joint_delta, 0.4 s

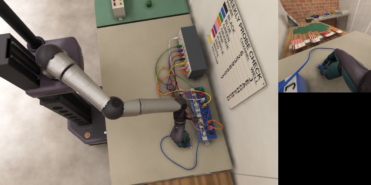R joints 46 101 63 48 47 -80 -9, 629 -418 16, 44 -47 -76, -72 -69 0, 4, tips 15 33 124, 16 59 126, 6 44 75, -10 40 66, -21 39 60. Torso joints 840. Base. Camera 422 -490 1168, 0 33 -94, 99 -14 -5

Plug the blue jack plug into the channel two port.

R500500500500500500500496t501514495i502485495m500500497r500500497l500500497 B500500500
